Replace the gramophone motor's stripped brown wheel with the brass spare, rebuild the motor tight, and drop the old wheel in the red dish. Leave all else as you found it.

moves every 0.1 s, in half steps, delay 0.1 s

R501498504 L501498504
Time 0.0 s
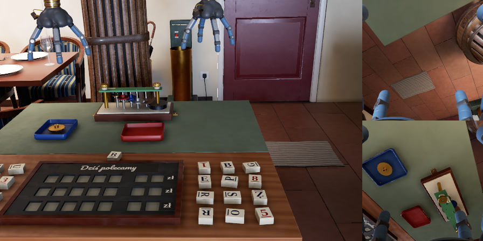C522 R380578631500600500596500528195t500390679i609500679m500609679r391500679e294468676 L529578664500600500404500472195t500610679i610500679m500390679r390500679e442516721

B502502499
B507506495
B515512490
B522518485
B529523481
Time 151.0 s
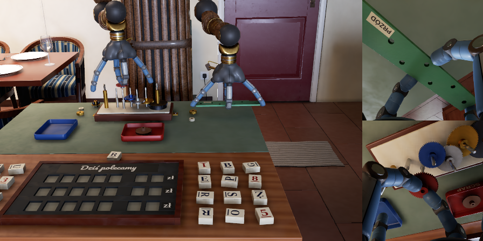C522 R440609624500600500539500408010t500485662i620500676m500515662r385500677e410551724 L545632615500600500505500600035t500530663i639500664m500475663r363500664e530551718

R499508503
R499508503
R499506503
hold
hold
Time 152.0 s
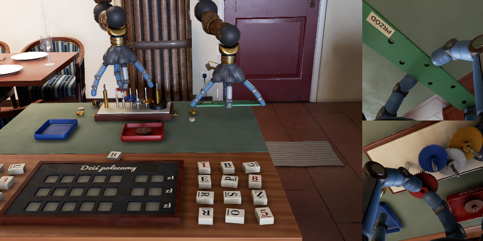C522 R440615625500600500539500408010t500485662i620500676m500515662r385500677e410551724 L545632615500600500505500600035t500530663i639500664m500475662r363500664e530551718

R499532503
R499524503
R499514503
hold
hold
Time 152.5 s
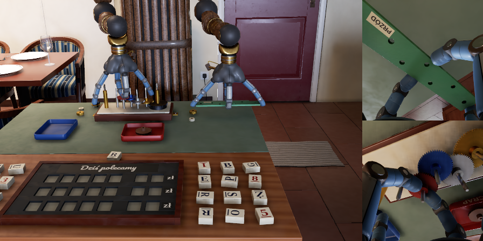C522 R440623624500600500539500408010t500485662i620500676m500515662r385500677e410551725 L545632615500600500505500600035t500530663i639500664m500475662r363500664e530551718

Rt500504497i499500500m500495497
Rt500501499m500498499
R501498502t500499500i501500500m500501500
R501498502500502500500t500498500i501500500m500501500
Rt500498500m500502500
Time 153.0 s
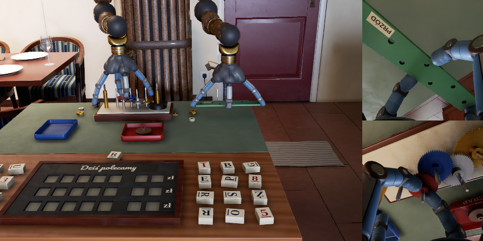C522 R440623624500600500539500408011t500484662i619500676m500515662r385500677e410551725 L545632615500600500505500600035t500530663i639500664m500475662r363500664e530551718

R499494503500500500500t500498500m500502500
R499480503t500494500i506500497m500506500r493500497
R499462503t500489500i514500491m500511500r481500490
R499452503t500485500i519500487m500515500r480500489
R497448503i517500488r484500490
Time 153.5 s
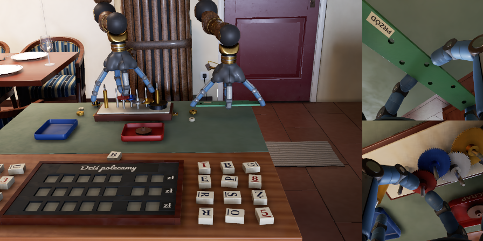C522 R440619625500600500538500408024t500478662i625500673m500521662r378500674e410551725 L545632615500600500505500600035t500530663i639500664m500475662r363500664e530551718

R487448511500506500500i513500490m500508501r486500490
R472452524500512500500i508500493r489500492
R456466539500516500500i505500496
R443482550500518500500r497500497
R431492560503520501500r498500498
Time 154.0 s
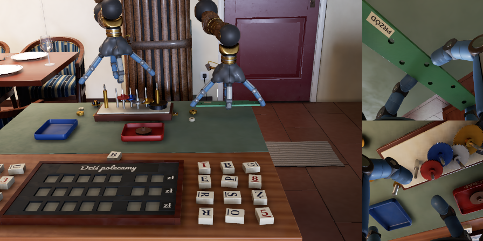C522 R435606629500600499531499405047t500466662i644500659m500533663r356500659e410551730 L545632615500600500505500600035t500530663i639500664m500475662r363500664e530551718

R426498564503520501500r497500497
R427516561500522500500r496500496
R434536557500522500500
R444556549501522502500
R453572543501520502500r496500496
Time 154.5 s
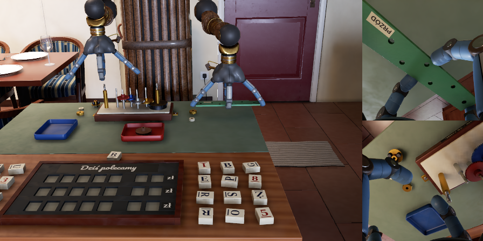C522 R416609645501600500512500401048t500466662i646500658m500534663r357500660e409549749 L545632615500600500505500600035t500530663i639500664m500475662r363500664e530551718

R459580536501520502500r497500497
R466580532500520500500 Lm500525482
R474566523500518500500
R481548519498512501500e511496509
R491524511498506501500r497500497
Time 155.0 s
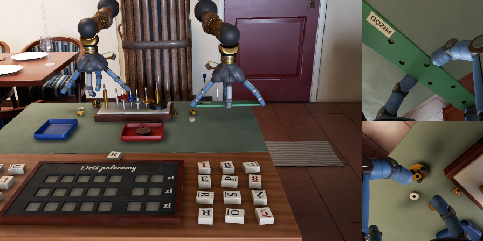C522 R406629654501600501493501400048t500466662i646500658m500534663r358500661e410548757 L545632615500600500505500600035t500530663i639500664m500475662r363500664e530551717

R497506505
hold
Rr497500497
hold
Rr497500497
R499512503r497500497
R498532501r497500497
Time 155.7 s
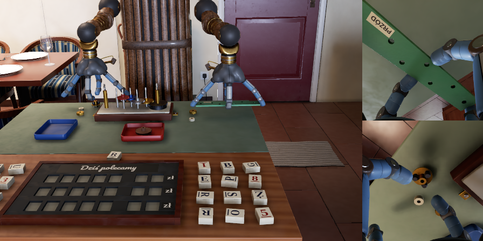C522 R404632655500600500490500400048t500466662i646500658m500534663r360500663e411547758 L545632615500600500505500600035t500530663i639500664m500475662r363500664e530550717

R500542500r497500497
R500538500r497500497
R499524503
R499510504r495500496
Rr494500495
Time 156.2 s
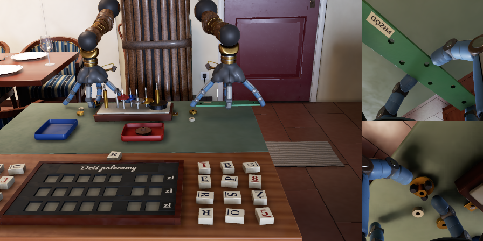C522 R404641655500600500491500400048t500466662i646500658m500534663r363500665e411548756 L545632615500600500505500600035t500530663i639500664m500475662r363500664e530550717

R501498502
Rr495500496
Rr495500496
Rt500502501m500497500r494500495
Rt500505501m500495500
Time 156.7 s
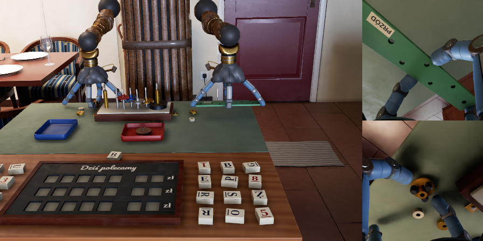C522 R404642655500600500491500400048t500466662i646500658m500534663r357500661e411548756 L545632615500600500505500600035t500530663i639500664m500475662r363500664e530550717

Rt500504500m500495500
Rm500495500
Rt500504500m500495500
Rt500506500m500495500
Rm500495500
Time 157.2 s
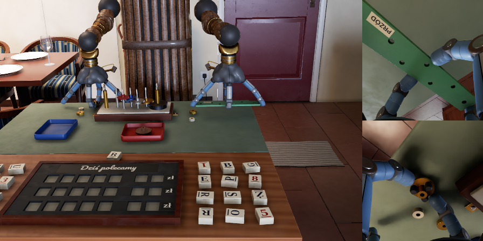C522 R404641655500600500491500400037t500471663i646500658m500527663r354500658e411548756 L545632615500600500505500600035t500530663i639500664m500475662r363500664e530550717

Rt500502500m500494500
Rt500501499m500497498
Rt500503498i497500503m500495496r504500503
Rt500504497i493500506r508500506
Rt500505498i491500507m500495497r508500506
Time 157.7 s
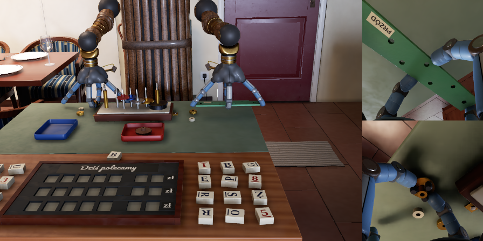C522 R404641655500600500491500400029t500475663i645500659m500523663r356500659e411548756 L545632615500600500505500600035t500530663i639500664m500475662r363500664e530550717

Rt500504498i491500507r508500506
Ri495500504r508500506
Ri499500501r508500505
R499500503r508500505
R499490503r508500505
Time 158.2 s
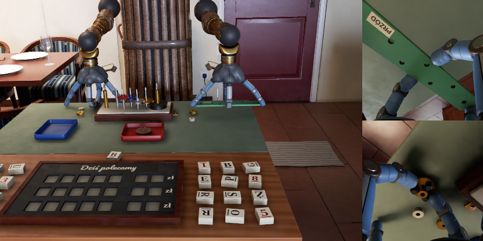C522 R404641655500600500491500400028t500476662i632500669m500523662r369500668e411548756 L545632615500600500505500600035t500530663i639500664m500475662r363500664e530550717

R500476500
R508452493500506500500r507500504
R517432488500514500500
R528418476500520500500
R538412467500522500500
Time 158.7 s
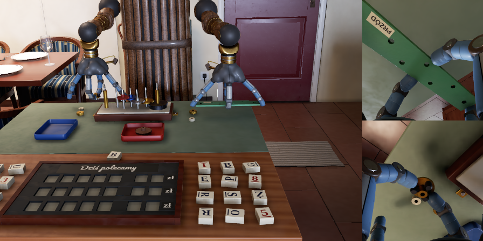C522 R407630653500600500483500401028t500476663i633500669m500523663r378500674e411547757 L545632615500600500505500600035t500530663i639500664m500475662r363500664e530550717

R542410459500522500500
R547414456502522499500
R556426451502524499500
R564440444500524500500
R567466441500520500500
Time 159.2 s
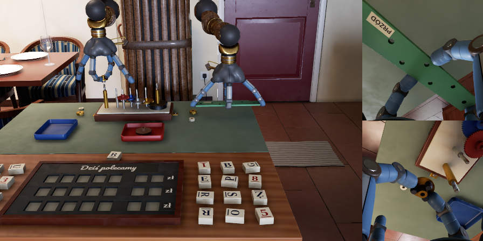C522 R420608640500600500462500408028t500476663i633500669m500523663r378500674e412550746 L545632615500600500505500600035t500530663i639500664m500475662r363500664e530550717

R563490442502518499500
R547514456499516498500
R527530474499512498500
R512528492499506498500
R504514501
